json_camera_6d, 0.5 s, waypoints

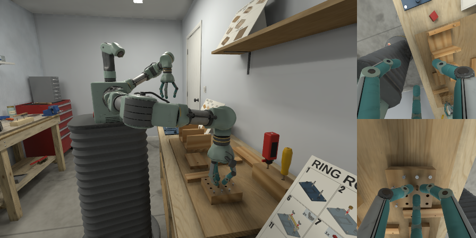R 154 231 652, 1 97 23, -94 -7 33, 16, tips 0 -16 146, 14 8 146, -14 8 147. L -72 -156 1172, 1 97 22, 93 -9 37, 76, tips 0 46 147, 39 -23 147, -40 -23 146. Base. Camera 462, -1 -97 -22
{"right": {"position": [0.154, 0.231, 0.652], "rotation": [-0.340, 0.219, -0.915, -0.940, -0.070, 0.333], "gripper": 0.016, "thumb": [0.000, -0.016, 0.146], "index": [0.014, 0.008, 0.146], "middle": [-0.014, 0.008, 0.147]}, "left": {"position": [-0.072, -0.156, 1.172], "rotation": [-0.376, -0.205, 0.904, 0.927, -0.091, 0.365], "gripper": 0.076, "thumb": [0.000, 0.046, 0.147], "index": [0.039, -0.023, 0.147], "middle": [-0.040, -0.023, 0.146]}, "base": [0.000, 0.000, 0.000]}

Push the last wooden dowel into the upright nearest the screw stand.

{"right": {"position": [0.152, 0.246, 0.657], "rotation": [-0.332, 0.208, -0.920, -0.943, -0.072, 0.324], "gripper": 0.017, "thumb": [0.000, -0.016, 0.146], "index": [0.014, 0.008, 0.146], "middle": [-0.015, 0.008, 0.147]}, "left": {"position": [-0.072, -0.156, 1.171], "rotation": [-0.376, -0.203, 0.904, 0.927, -0.092, 0.365], "gripper": 0.075, "thumb": [0.000, 0.046, 0.147], "index": [0.040, -0.023, 0.147], "middle": [-0.040, -0.022, 0.146]}, "base": [0.000, 0.000, 0.000]}
